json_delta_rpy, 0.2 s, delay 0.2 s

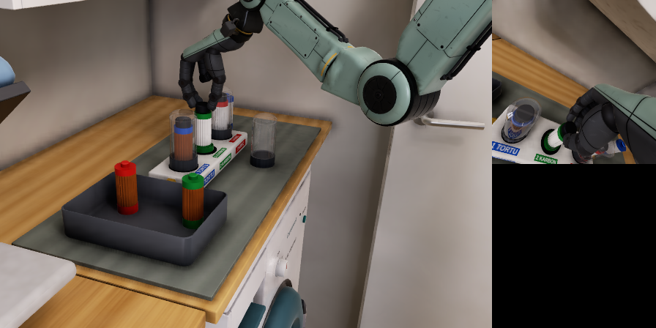R 707 -34 162, 0 1 -100, 99 16 0, 23, tips 20 32 149, 31 74 150, 8 74 149, -13 52 68. Camera -35 692 474, 59 -70 -41, -75 -66 4

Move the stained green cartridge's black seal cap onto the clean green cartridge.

{"arm": {"position": {"x": 0.1, "y": -0.1, "z": -1.9}, "grip": 0.07, "middle": {"middle_x": 0.2, "middle_y": 1.5, "middle_z": 0.8}}}
